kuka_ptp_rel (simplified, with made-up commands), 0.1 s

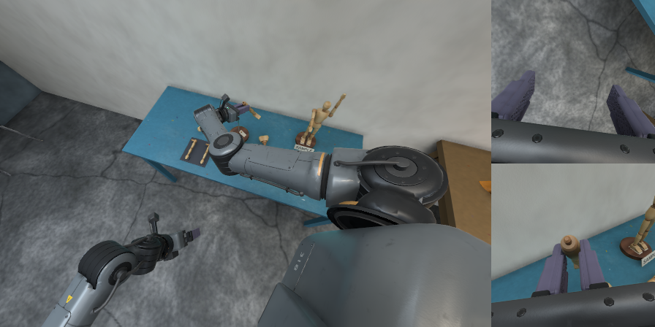R joints 65 -12 95 46 37 61 139, 528 -553 254, -31 -91 -27, -94 26 20, 20. L joints 74 35 -95 113 -66 -15 -60, 388 67 236, 2 -26 -97, -67 -72 18, 94. Torso joints 461. Base. Camera 193 -50 912, 22 -34 -91, -83 -55 0

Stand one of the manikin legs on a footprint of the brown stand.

R: PTP_REL {A1 2.25, A2 -0.11, A3 1.97, A4 2.02, A5 0.67, A6 -4.59, A7 0.76}
R: GRIP(0.0)
